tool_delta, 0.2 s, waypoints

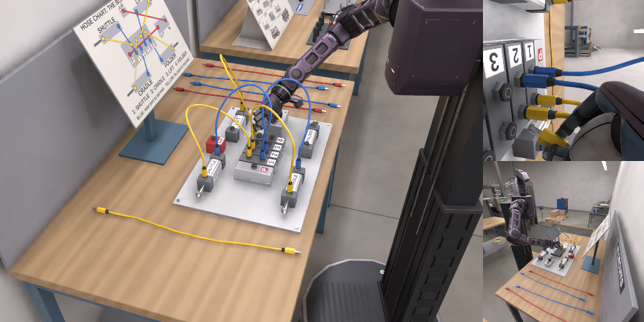R 35 865 1206, -73 68 -6, -5 -14 -99, 1, tips 16 29 104, 13 49 105, 5 38 53, -8 36 47, -18 35 42. Base. Camera 1839, 0 64 77, 100 1 0

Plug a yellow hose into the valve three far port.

R505505506502500498499t503529485i506471484m500499501r500499501l500500500
